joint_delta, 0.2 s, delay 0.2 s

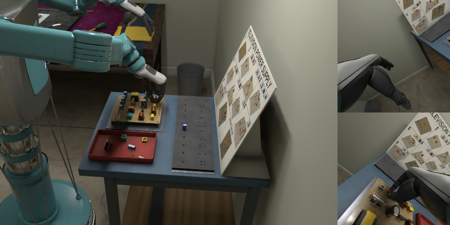R joints 93 17 -110 98 46 -77 106, 525 -60 47, 0 0 -100, 98 -22 0, 0, tips 15 38 124, 16 56 125, 7 45 63. L joints 47 51 -30 128 45 -97 47, 470 261 170, 0 0 -100, -100 0 0, 96, tips 15 12 123, 21 -106 124, 4 -106 125. Torso joints 318. Base. Camera 455 -1037 654, 10 82 -56, 99 -11 2

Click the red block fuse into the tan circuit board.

R498500500505498497504500t501508498i501493498m500500500 L500500500501500500500500 B500500500
